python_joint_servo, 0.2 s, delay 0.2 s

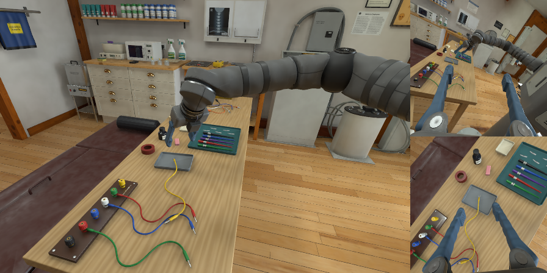R joints 96 16 -101 82 -141 87 53, 700 -40 149, 54 -6 -84, -10 -99 0, 70. L joints -31 33 63 138 -73 88 -55, 290 316 299, 54 -84 -7, -80 -54 28, 124. Camera 174 234 484, 71 -51 -48, -57 -82 3
right.servo_j([1.683, 0.278, -1.760, 1.438, -2.456, 1.517, 0.928])
right.gripper.move(0.070)
left.servo_j([-0.549, 0.578, 1.105, 2.408, -1.272, 1.530, -0.955])
left.gripper.move(0.124)

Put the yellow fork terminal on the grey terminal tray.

finish()
